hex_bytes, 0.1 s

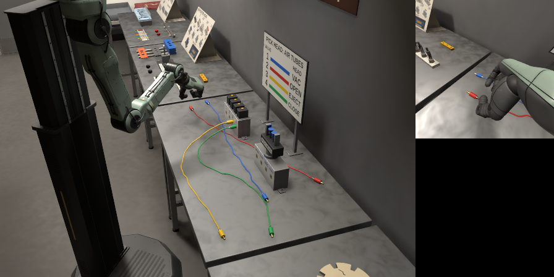R -121 886 1817, -19 93 32, 86 0 51, 15, tips 22 32 129, 23 81 130, 8 53 90, -13 48 79. Base. Camera 1862, -2 53 85, 100 4 0

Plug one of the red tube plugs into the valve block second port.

8157F483981D80F7DADE7800800800800800800800800800800800800800800800
